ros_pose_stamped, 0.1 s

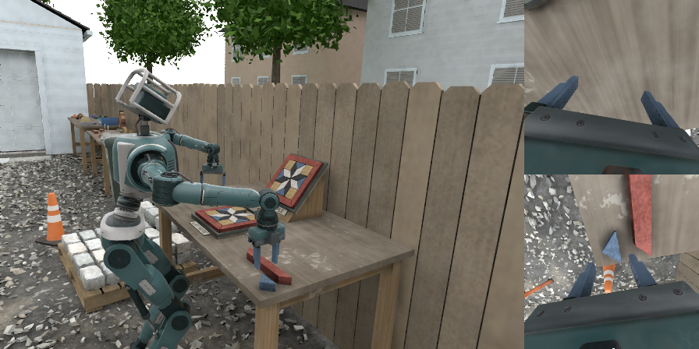R 385 -595 95, 1 0 -100, 96 29 0, 58. L 377 323 102, 0 -1 -100, -95 30 0, 110. Base. Camera 41 -1564 623, 31 92 -23, 95 -31 3
right_pose: {position: {x: 0.3851, y: -0.5955, z: 0.0949}, orientation: {x: 0.597, y: 0.802, z: 0.000, w: 0.004}}
right_gripper: {position: 0.0578}
left_pose: {position: {x: 0.3766, y: 0.3234, z: 0.1020}, orientation: {x: 0.590, y: -0.808, z: 0.002, w: 0.003}}
left_gripper: {position: 0.1098}
base: {forward: 0.0000, left: 0.0000, turn_left: 0.000}

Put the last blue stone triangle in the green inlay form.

right_pose: {position: {x: 0.3839, y: -0.5965, z: 0.0888}, orientation: {x: 0.597, y: 0.802, z: 0.000, w: 0.003}}
left_pose: {position: {x: 0.3766, y: 0.3233, z: 0.1021}, orientation: {x: 0.590, y: -0.808, z: 0.002, w: 0.003}}
base: {forward: 0.0001, left: 0.0001, turn_left: 0.000}
